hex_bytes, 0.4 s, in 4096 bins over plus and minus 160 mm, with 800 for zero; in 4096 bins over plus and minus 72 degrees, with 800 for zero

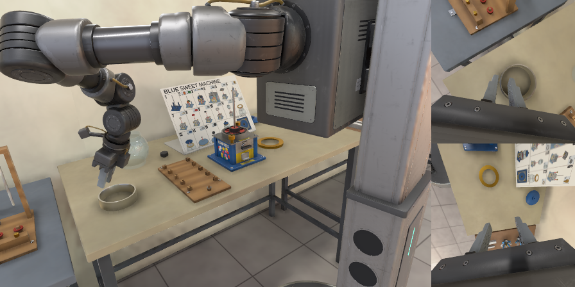R 302 115 1244, -7 98 20, -68 -19 71, 51. L -348 392 736, -45 89 9, 21 0 98, 22. Base. Camera 497, -2 37 93, 100 7 0

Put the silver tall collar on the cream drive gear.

80080080080080080089C70F7F19E9800800800CD3800800800
